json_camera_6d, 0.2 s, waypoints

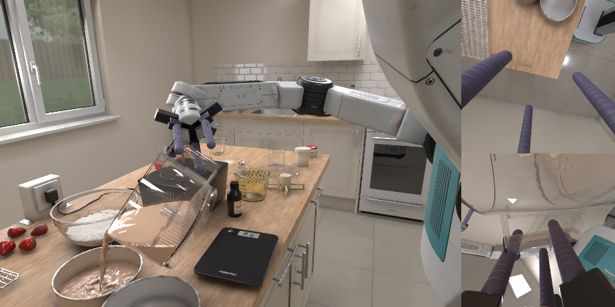R -65 1 581, 20 56 -80, 8 81 59, 52. L -316 4 202, 6 91 42, 100 -7 1, 116. Camera 1388, -2 -96 -27
{"right": {"position": [-0.065, 0.001, 0.581], "rotation": [-0.977, 0.181, -0.112, 0.082, 0.806, 0.586], "gripper": 0.052}, "left": {"position": [-0.316, 0.004, 0.202], "rotation": [-0.039, -0.418, 0.907, 0.998, -0.067, 0.012], "gripper": 0.116}}

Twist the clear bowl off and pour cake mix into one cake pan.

{"right": {"position": [-0.064, -0.002, 0.581], "rotation": [-0.982, 0.146, -0.122, 0.047, 0.808, 0.587], "gripper": 0.047}, "left": {"position": [-0.315, 0.004, 0.202], "rotation": [-0.039, -0.418, 0.907, 0.998, -0.067, 0.012], "gripper": 0.116}}
